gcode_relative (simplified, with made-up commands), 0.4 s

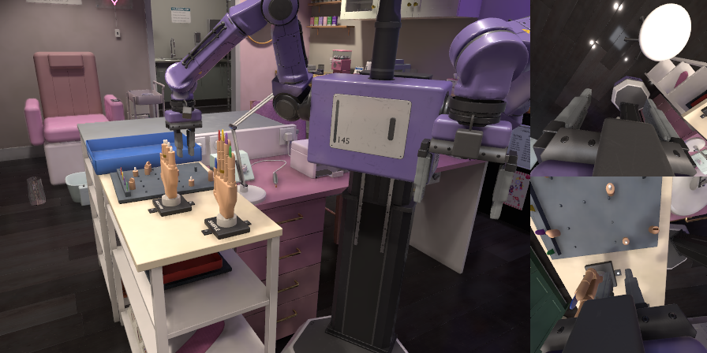R 281 -489 140, 1 1 -100, -86 51 0, 24. L 504 248 244, 0 0 -100, 0 -100 0, 94. Base. Camera 1115 268 475, -81 -47 -35, -51 86 2

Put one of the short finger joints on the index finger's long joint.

T1 G91 G1 X-26.3 Y-12.6 Z-46.7
